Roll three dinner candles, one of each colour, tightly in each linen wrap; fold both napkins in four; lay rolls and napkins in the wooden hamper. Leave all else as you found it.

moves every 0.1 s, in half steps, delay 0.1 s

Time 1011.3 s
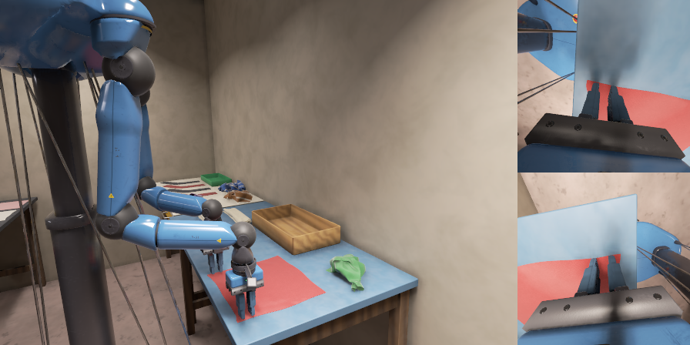C510 R485634430500600500410500456026e407558421 L454634491500600500590500544026e383560523

R498500499500500500506 L498500499500500500506
R498500499 L498500499
R498500499 L498500499
hold
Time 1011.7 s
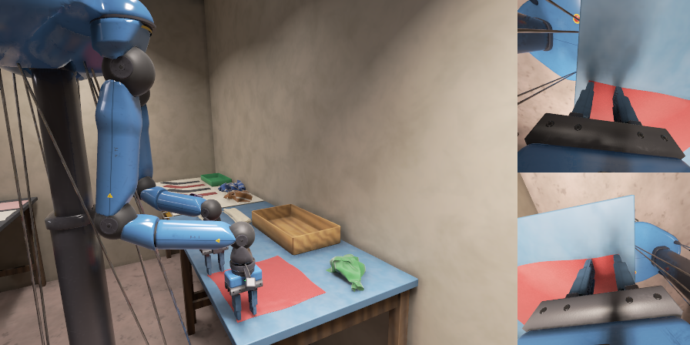C510 R484634430500600500410500456036e407558421 L454634491500600500590500544036e382560523

hold
hold
R502504500 L500504500
R502506501 L501506498
R503506503 L503508497
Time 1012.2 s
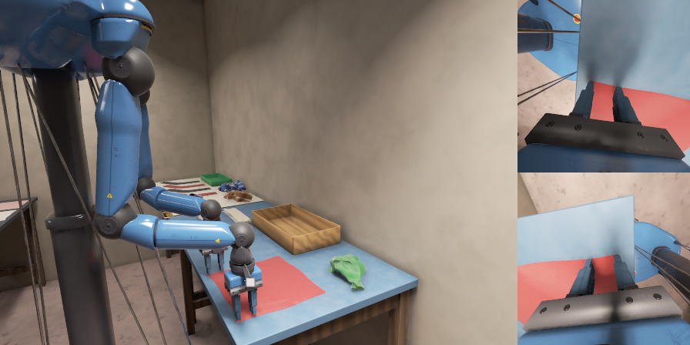C510 R484634429500600500410500456036e407558421 L454634491500600500590500544036e382560523

R503506503 L501508498
hold
R500502502
hold
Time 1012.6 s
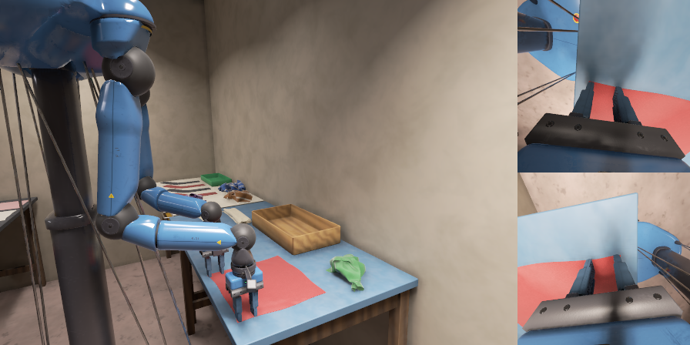C510 R485635430500600500410500456036e408558421 L454636490500600500590500544036e383560523

hold
hold
R500502500 L500502500
R500506500 L500504500
R500508500
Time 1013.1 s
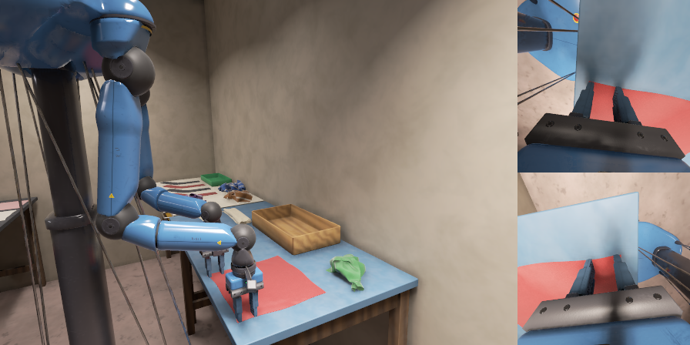C510 R485636430500600500410500456036e408558420 L454636490500600500590500544036e383560523

R500510500 L500504500
hold
R500508498
hold
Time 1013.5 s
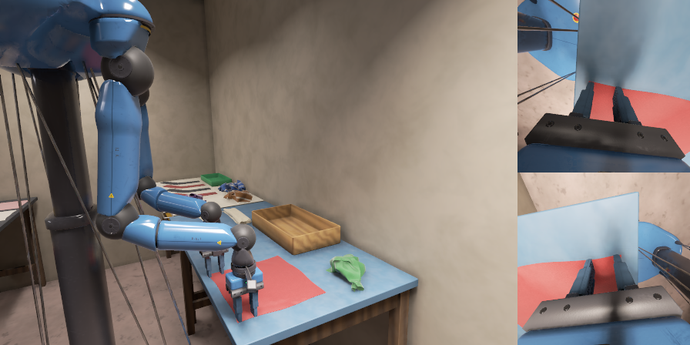C510 R485636430500600500410500456036e408558421 L454636490500600500590500544036e383559523

R500508500500500500495 L502506500500500500495
L502504501
R502508501500500500494 L505504503500500500494
R505506503 L507504503
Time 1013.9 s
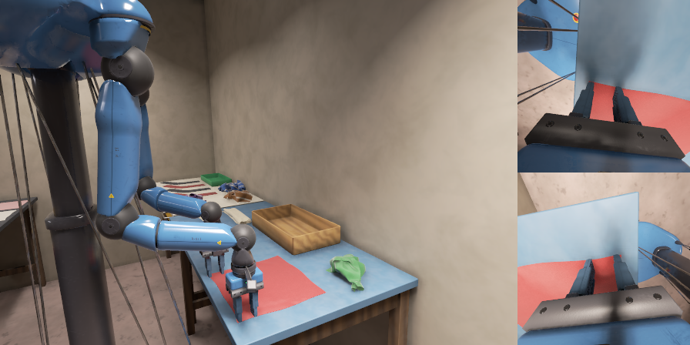C510 R485636430500600500410500456035e408558421 L454636490500600500590500544036e383559523

R505508503500500500494 L507504503
R507508503 L505504503500500500494
R505508503500500500494 L505504503
R505508503 L505506503500500500494
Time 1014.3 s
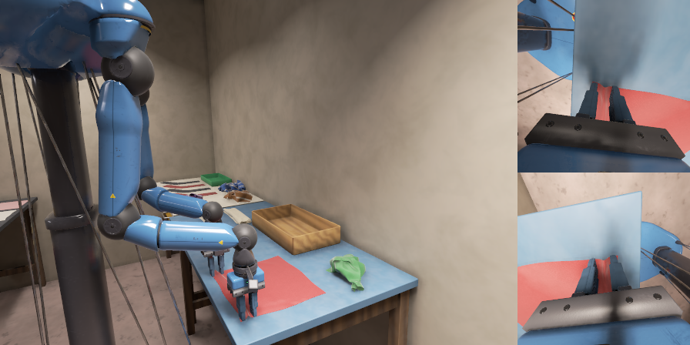C510 R486636431500600500410500456019e409558421 L455636491500600499590500544024e384560522

R505508503500500500494 L507506503
R507508503 L505504503502500501495
R507508503500500500497 L505504505
R507508503 L505506505500500500496
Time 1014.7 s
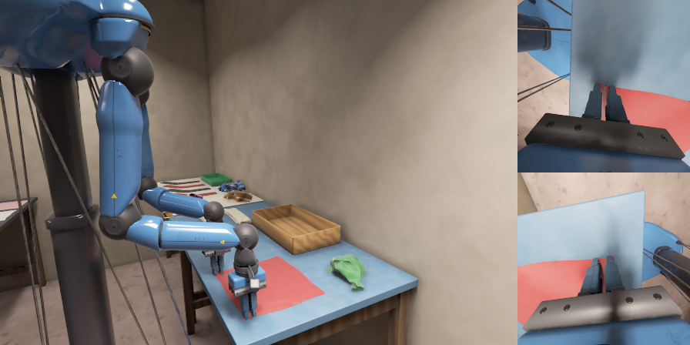C510 R487636431500600500410500456009e410558421 L456636491500600500590500544013e385560522

R505508503500500500497 L507506503
R505508503 L505506503500500500497
R505510503500500500497 L505504505
R507510503 L505506505500500500497
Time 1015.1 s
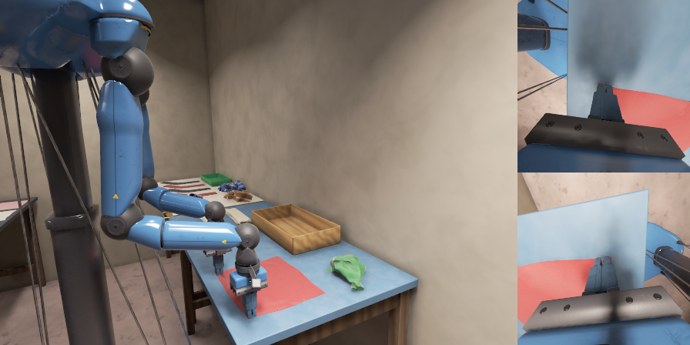C510 R488636432500600500410500455002e411558421 L457636491500600500590500544002e385559522

R507508503 L507506503
hold
L502506501500500500504
R502508500500500500504
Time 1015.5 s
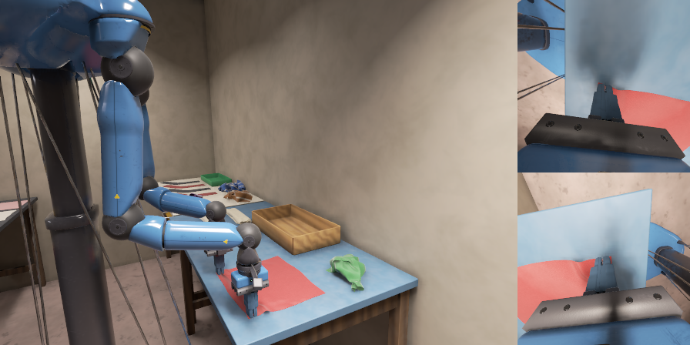C510 R489636432500600500410500455002e412559421 L458636492500600500590500544002e386559522

hold
hold
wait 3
R502504501 L503500503
R505496503 L505494503
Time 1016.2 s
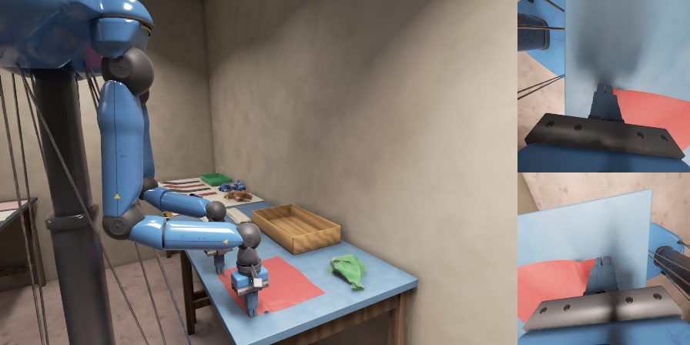C510 R489636432500600500411500455002e412559421 L458636492500600500590500544002e386559522

R509484504 L509482504
R512472506 L512470506500500502500
R514464507 L514462507
R518460508500500502500 L518460508
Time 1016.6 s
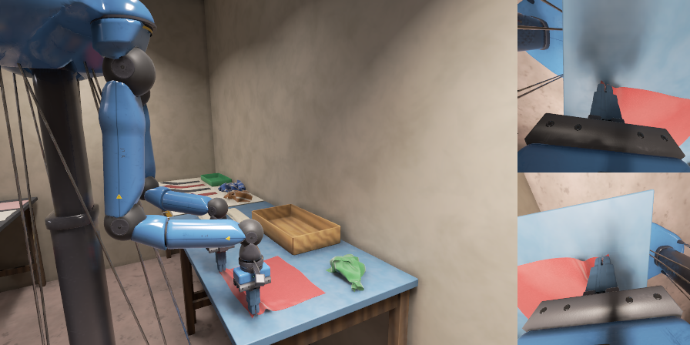C510 R490633433500600500410500455002e413559421 L460632493500600500590500544002e386560522

R521460511 L521460511
R524462513499500502500 L524462513500500502500
R526464513 L526464513
R528466514 L528466514
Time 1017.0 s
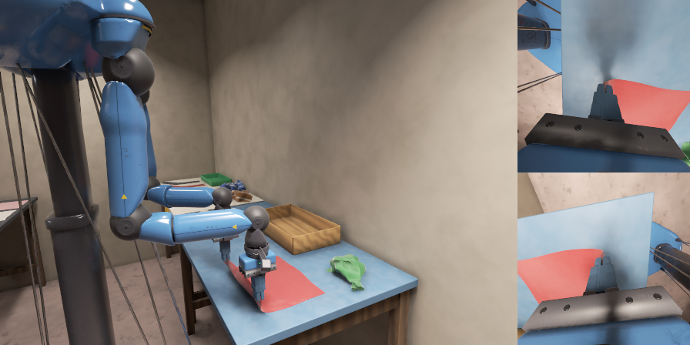C510 R495624435499600499410499455002e417559421 L464623495499600500590501544002e389559521

R530468516500500502500 L530470516499500502500
R532472515499500502500 L532472515
R535476517499500502500 L535474519
R535478519 L536478520500500502500
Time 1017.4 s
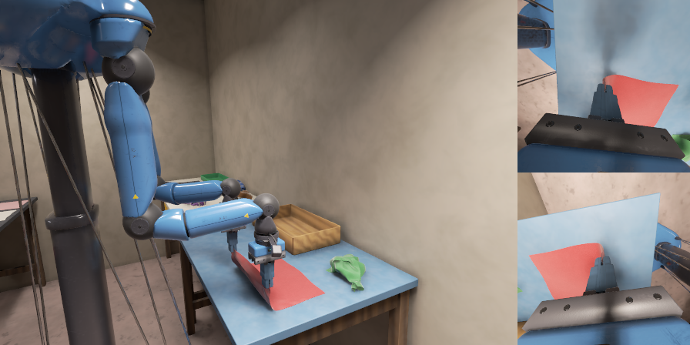C510 R501617438498600499410498455002e424560423 L470617498498600499590502544002e395559520

R538484520500500502500 L538484520
R539488520 L539488520500500502500
R539492520499500502500 L539494520
R539498520 L539498520499500502500
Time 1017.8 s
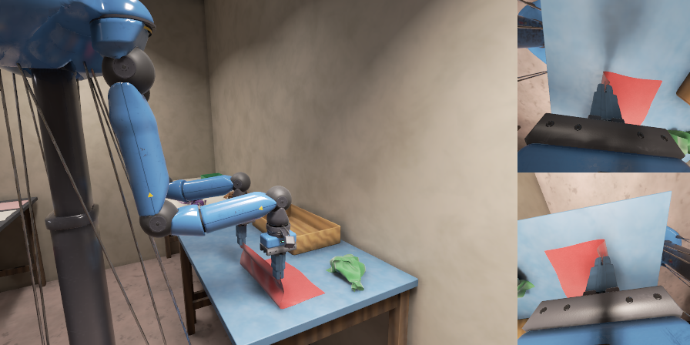C510 R510613443497600499411497455002e434559425 L479612503496600499590504544002e403557519

R540502521499500502500 L540502521
R539508520 L542506521
R539512520 L539512520500500500500
R537518518500500502500 L537518518500500502500
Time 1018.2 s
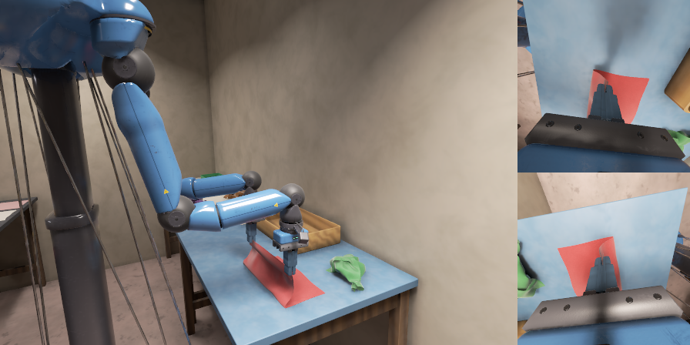C510 R519613447495600497411494455002e445557428 L488613507495600498590505544002e412555519

R535522519 L535522517
R533524517 L533526517499500502500
R530528516498500500500 L531530517
R528532514 L528530514
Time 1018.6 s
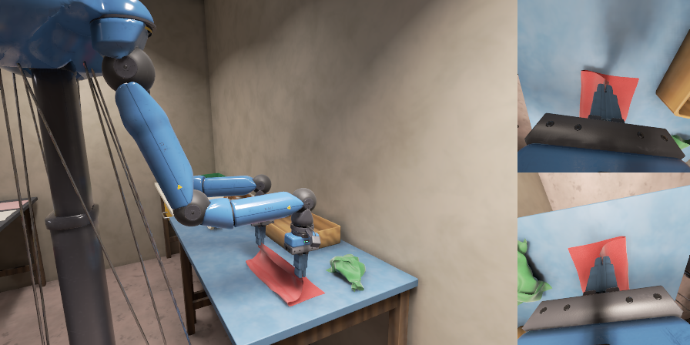C510 R527618451494600497411493455002e454554431 L496618511493600497589507544002e421552519

R523530511500500500500 L523530511
R519526510 L519526510
R514518507500500500500 L514518507500500500500
R507510504 L509510504
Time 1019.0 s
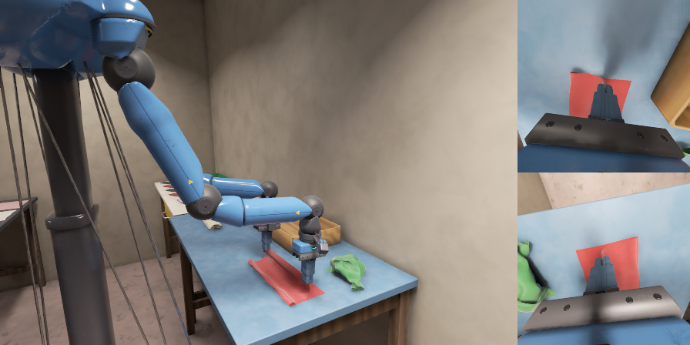C510 R532625454493600497411492456002e461551433 L501625514493600497589508544002e428548520

R502504501 L502504501
hold
hold
hold
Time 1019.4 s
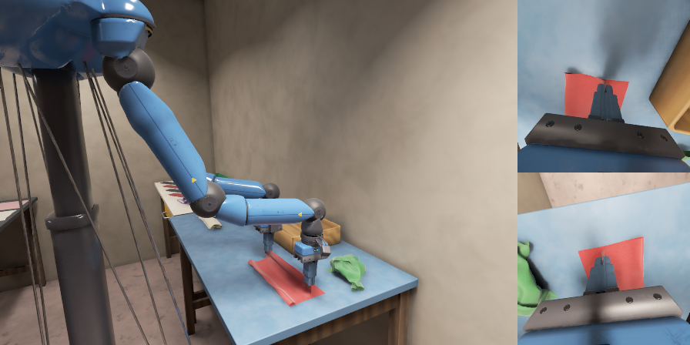C510 R533627454493600497411492456002e463550434 L503626515493600497589508544002e429547520

hold
R500502500 L500504500
R500506498 L498508499
R497510497 L495512497
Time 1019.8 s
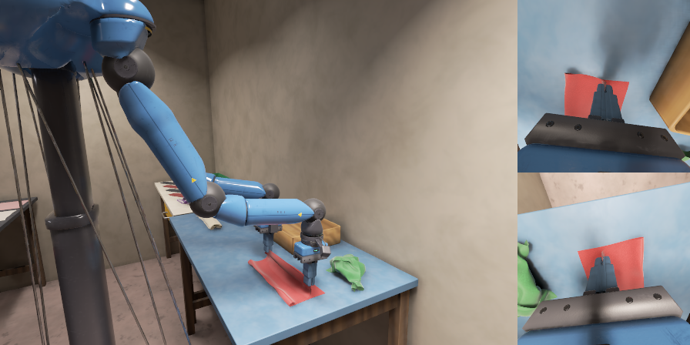C510 R533627454493600497411492456002e463550434 L502627515493600497589508544002e430547520

R495514497 L493516497
R498516499 L496516499
R500516498 L500516500
R504516501 L504518501
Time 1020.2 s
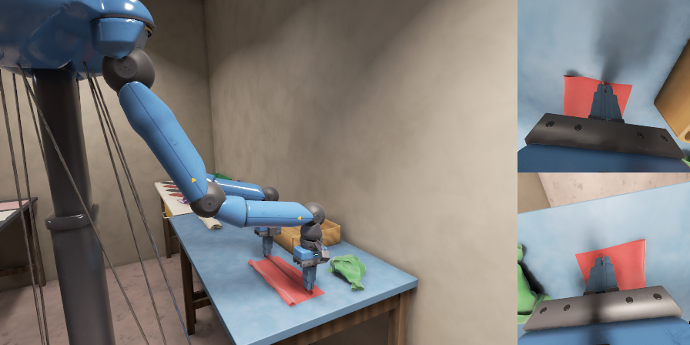C510 R533630454493600497411492456002e463550434 L501630514493600497589508544002e430547520

R507514503 L507516503
R507510504 L505512503
R505508503 L503506503
L502502501
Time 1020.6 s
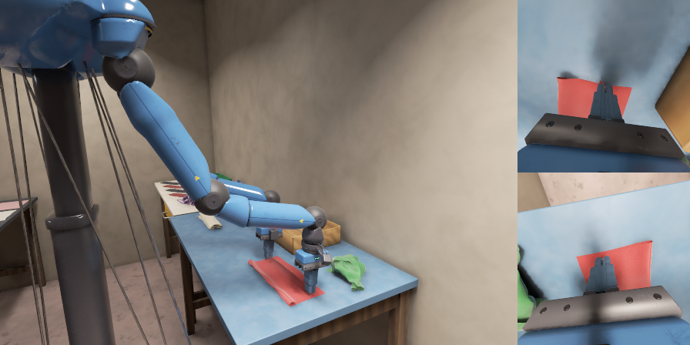C510 R534633454493600497411492456002e465549435 L503633515493600497589508544002e432545520

hold
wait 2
R500500500500500500510 L500500500500500500510
R500500500500500500507 L500500500500500500507
hold
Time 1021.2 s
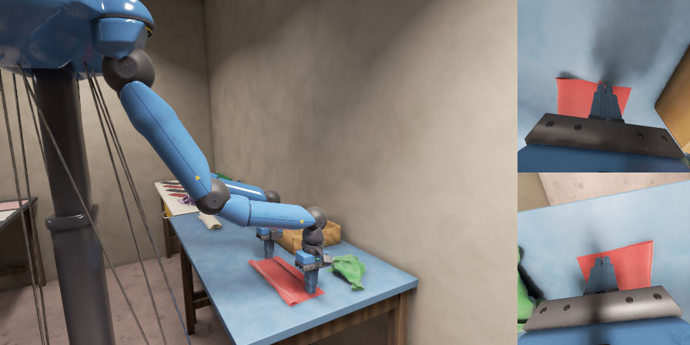C510 R534634454493600497411492456002e466549435 L503634515493600497589508544002e433545520

hold
hold
hold
hold
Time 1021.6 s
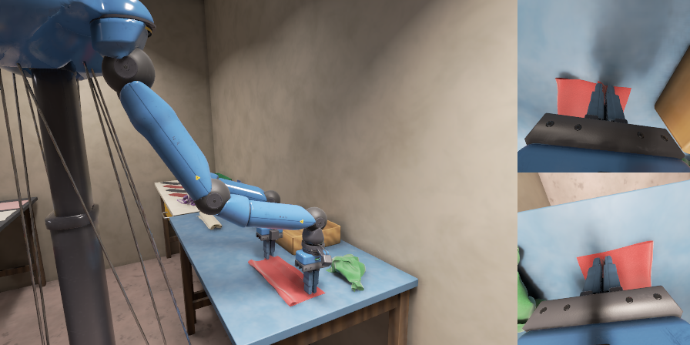C510 R534634454493600497411492456008e466549435 L503634515493600497589508544008e433545520

hold
R502498500500500500510 L500500502500500500510
R504498501 L505500503
R507500504500500500516 L509500504500500500516
R510500506 L509498504
R509500504 L509498502
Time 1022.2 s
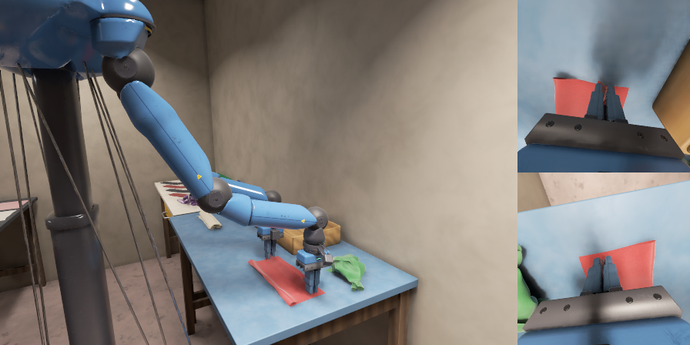C510 R535634455493600497411492456014e467548435 L504634515493600497589508544017e435544520

hold
L500500500
hold
hold
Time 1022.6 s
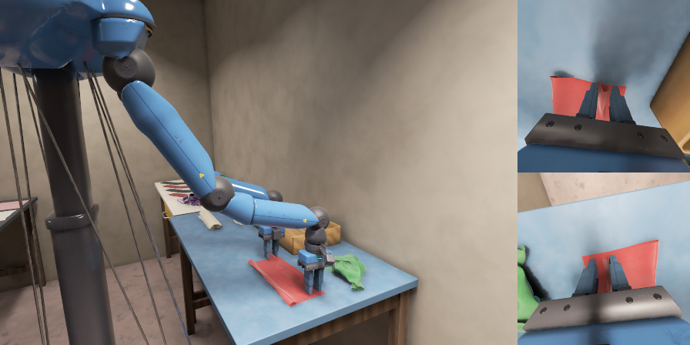C510 R536634455493600497411492456024e469547436 L505634516493600497589508544024e436543520

hold
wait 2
R504496501 L505498503
R509494504501500498500 L510494506501500498500
R516490509503502495500 L516490509501500496500
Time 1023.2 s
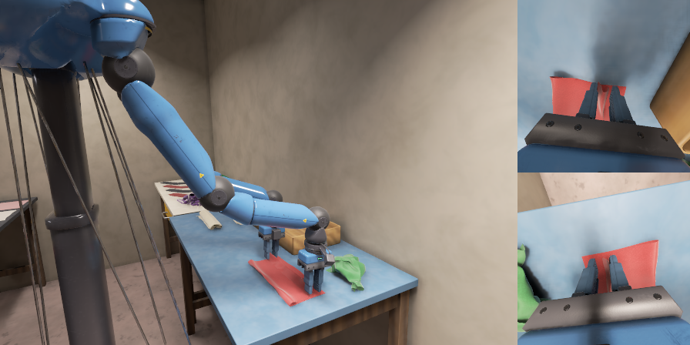C510 R536633455493600497411492456024e469547436 L505634516493600497589508544024e437543520

R521488511503502493500 L521486511503500493500
R524482513503500493500 L524480513503500493500
R519478512503500493500 L519478512503500493500
R512472507503500495500 L512474507503500495500
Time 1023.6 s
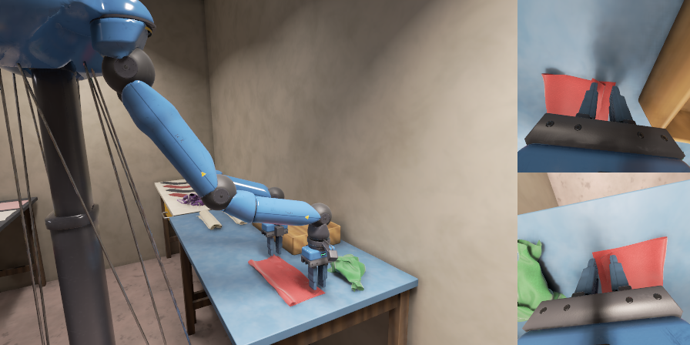C510 R541631458497600499410497456024e470546436 L510631518497600498590503544024e437542521

R503470503 L505472503
R499470502501500498500 L498470500501500498500
R496472501 L494472501
R496478499 L496478501
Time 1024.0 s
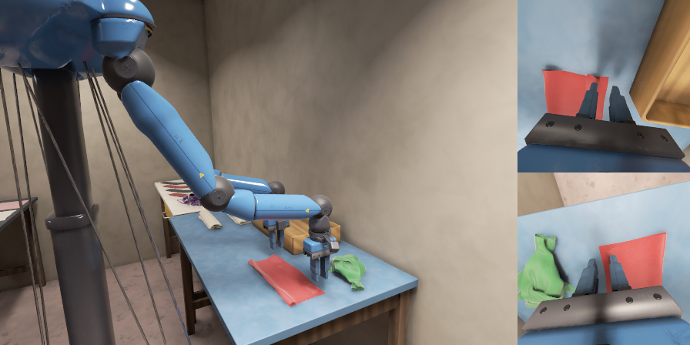C510 R542624459500600500410500456024e468547436 L511625519500600500590500544024e434544521

R496486499 L498484500
R498494500
hold
hold
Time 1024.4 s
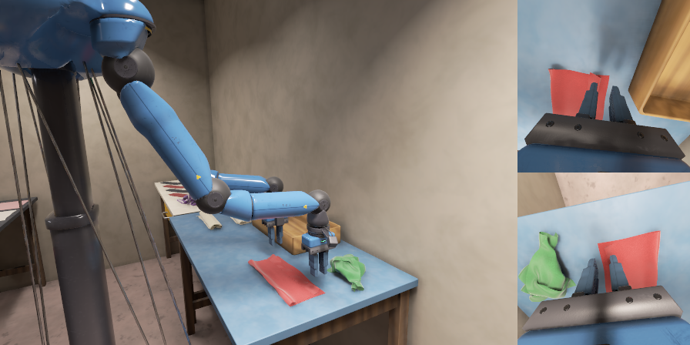C510 R542621459500600500410500456024e466548435 L511621519500600500590500544024e433545521

hold
R494498501 L497498495
R486496503 L493496487
R475494506 L491494478
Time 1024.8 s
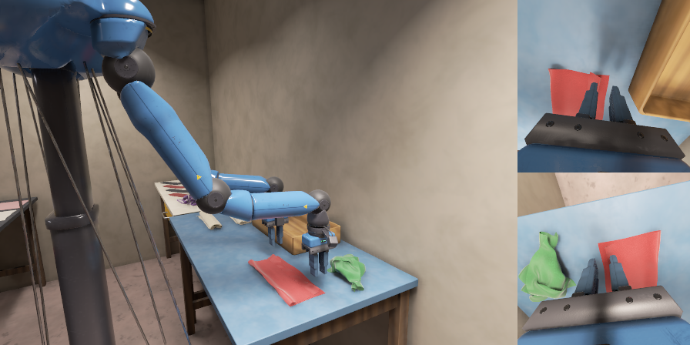C510 R541621459500600500410500456024e466549436 L511621519500600500590500544024e432546521

R466492506 L488492468
R457492508 L484492459
R451490511 L481492453
R449490512 L480490451498500500500
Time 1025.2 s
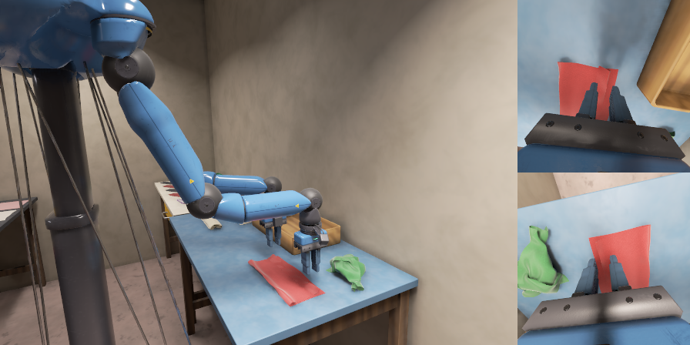C510 R534619461500600500410500456024e459552435 L508620512500600500590500544024e430547519

R449490512 L481490453
R455492510 L484490457
R461494509499498502500 L487492462
R473496506 L490494474
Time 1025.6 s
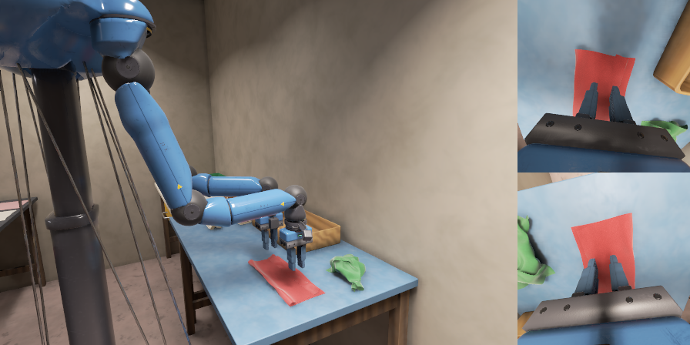C510 R524617463500600500410500456024e449556433 L504617502500600500590500544024e426549515

R484496504 L494498485
R494498501 L498498492
R498500500
hold
